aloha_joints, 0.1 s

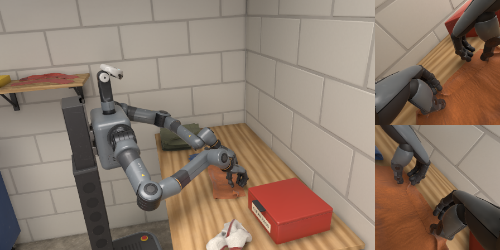R joints 0 65 -6 117 51 -59 24, 552 -369 38, 4 3 -100, 99 12 5, 19, tips 17 28 123, 25 64 125, 6 63 125, -14 62 121. L joints 75 7 -77 73 40 -60 64, 590 -231 36, 2 -5 -100, -89 46 -4, 20, tips 17 -27 124, 25 -64 125, 6 -63 125, -14 -62 121. Torso joints 567. Base. Camera -79 -1425 844, 33 87 -37, 92 -38 -6
[1.310, 0.128, -1.342, 1.279, 0.702, -1.052, 1.121, 0.21, 0.017, -0.027, 0.124, 0.025, -0.064, 0.125, 0.006, -0.063, 0.125, -0.014, -0.062, 0.121, 0.006, 1.138, -0.108, 2.049, 0.898, -1.028, 0.423, 0.20, 0.017, 0.028, 0.123, 0.025, 0.064, 0.125, 0.006, 0.063, 0.125, -0.014, 0.062, 0.121, 0.567, 0.000, 0.000, 0.000]

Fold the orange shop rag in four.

[1.310, 0.122, -1.343, 1.283, 0.701, -1.054, 1.121, 0.09, 0.017, -0.032, 0.123, 0.025, -0.058, 0.124, 0.006, -0.060, 0.124, -0.014, -0.062, 0.121, -0.019, 1.149, -0.084, 2.056, 0.924, -1.019, 0.396, 0.13, 0.017, 0.036, 0.121, 0.025, 0.057, 0.123, 0.006, 0.059, 0.124, -0.014, 0.062, 0.121, 0.567, 0.000, 0.000, 0.000]
